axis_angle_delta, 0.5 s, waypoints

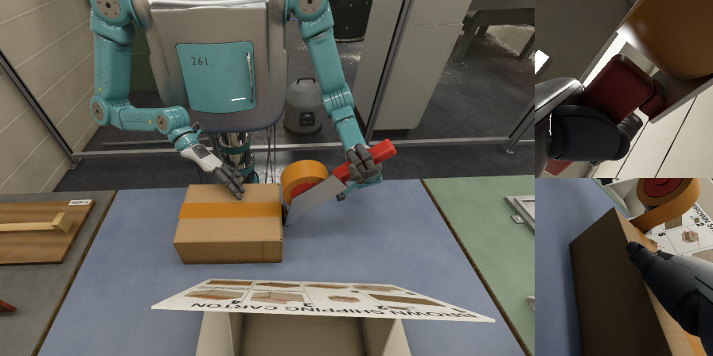R 340 -18 66, 28 8 -96, 61 75 24, 30, tips 55 104 75, 27 143 97, 4 153 102. L 498 319 259, 94 -4 33, 31 45 -84, 0, tips 38 -72 96, 19 -36 77, 5 -38 79. Base. Camera 839 125 616, -70 0 -71, 2 100 -2

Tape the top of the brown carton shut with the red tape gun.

right position: -0.1 -0.2 -0.8; rotation: -0.81 0.58 0.05 2.9; gripper: 1.5; thumb: 0.0 0.0 0.0; index: 0.1 -0.7 0.8; middle: 0.2 -0.3 0.4
left position: 0.2 0.0 -0.6; rotation: -0.97 0.05 0.24 3.9; thumb: -0.2 -1.3 -1.2; index: 0.0 0.2 -0.6; middle: 0.0 0.1 -1.1
base: 0.0 0.0 0.0
